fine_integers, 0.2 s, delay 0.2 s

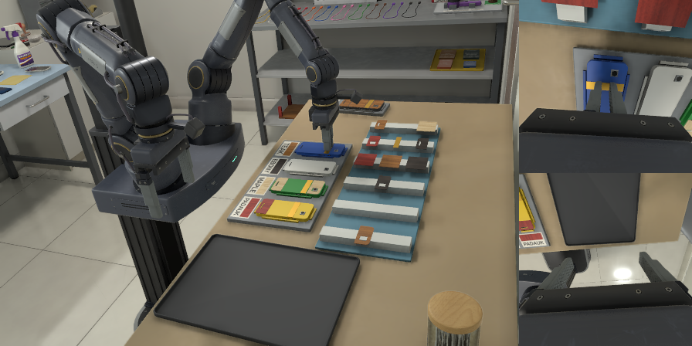R 340 -466 228, 0 0 -100, 1 -100 0, 110. L 460 113 33, 0 0 -100, 1 -100 0, 12. Base. Camera 866 -1118 712, -40 77 -50, 91 38 -14
33959,-46623,22778,31414,113,54,11000,46044,11323,3290,-31379,-163,0,1226,0,0,0

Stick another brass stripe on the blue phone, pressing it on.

34055,-46631,22742,31408,113,46,11000,46160,11413,3755,-31366,-162,42,1259,-7,0,2
